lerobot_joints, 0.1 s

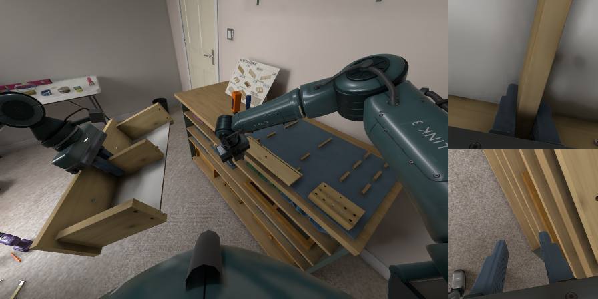R joints 103 11 -127 85 -94 66 56, 537 -96 105, 27 -24 -93, 28 -91 32, 37. L joints 100 73 -97 113 111 -72 -48, 417 257 227, 7 -43 -90, -99 -10 -3, 14. Torso joints 466. Base. Head -5 42. Camera 113 -7 550, 74 -7 -67, -9 -100 0
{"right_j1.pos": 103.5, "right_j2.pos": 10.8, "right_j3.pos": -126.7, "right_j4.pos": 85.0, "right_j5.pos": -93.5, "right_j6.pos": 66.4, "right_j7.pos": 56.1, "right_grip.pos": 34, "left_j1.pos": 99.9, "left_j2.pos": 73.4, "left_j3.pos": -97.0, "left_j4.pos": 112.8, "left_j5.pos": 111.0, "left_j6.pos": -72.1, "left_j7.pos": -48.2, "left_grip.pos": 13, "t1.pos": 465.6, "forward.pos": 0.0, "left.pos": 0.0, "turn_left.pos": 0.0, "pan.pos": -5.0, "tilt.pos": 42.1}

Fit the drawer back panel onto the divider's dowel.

{"right_j1.pos": 99.9, "right_j2.pos": 8.6, "right_j3.pos": -127.5, "right_j4.pos": 82.5, "right_j5.pos": -101.0, "right_j6.pos": 72.3, "right_j7.pos": 57.6, "right_grip.pos": 34, "left_j1.pos": 100.2, "left_j2.pos": 73.6, "left_j3.pos": -96.7, "left_j4.pos": 112.8, "left_j5.pos": 111.4, "left_j6.pos": -72.4, "left_j7.pos": -48.2, "left_grip.pos": 0, "t1.pos": 465.4, "forward.pos": 0.0, "left.pos": 0.0, "turn_left.pos": 0.0, "pan.pos": -5.2, "tilt.pos": 42.1}
